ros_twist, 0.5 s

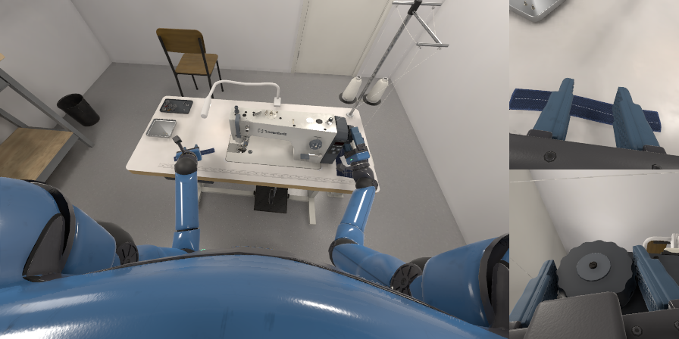R 648 -342 159, 90 31 32, 34 0 -94, 81. L 574 357 61, 77 31 -56, 38 -92 0, 43. Camera 98 6 744, 50 5 -86, 10 -99 0

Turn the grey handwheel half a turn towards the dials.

right_twist: {linear: {x: -0.002, y: -0.002, z: 0.000}, angular: {x: 0.01, y: -0.25, z: 0.00}}
right_gripper: {position: 0.094}
left_twist: {linear: {x: -0.001, y: -0.001, z: 0.001}, angular: {x: 0.00, y: 0.00, z: 0.00}}
left_gripper: {position: 0.043}
